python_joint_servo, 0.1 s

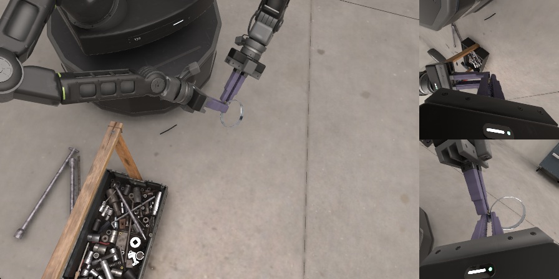R joints 52 75 50 130 34 -23 6, 447 58 260, 35 71 -61, 87 0 50, 13. L joints 1 40 -21 134 99 46 -146, 432 84 266, 35 -70 -62, 60 68 -43, 7. Torso joints 19. Camera 794 -324 1178, -27 29 -92, 54 84 11
right.servo_j([0.908, 1.302, 0.879, 2.275, 0.601, -0.397, 0.097])
right.gripper.move(0.013)
left.servo_j([0.018, 0.707, -0.362, 2.337, 1.733, 0.801, -2.550])
left.gripper.move(0.007)
torso.move(0.019)

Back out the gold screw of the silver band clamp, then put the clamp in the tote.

right.servo_j([0.909, 1.303, 0.879, 2.276, 0.600, -0.398, 0.097])
right.gripper.move(0.000)
left.servo_j([0.043, 0.692, -0.328, 2.346, 1.734, 0.777, -2.090])
left.gripper.move(0.000)
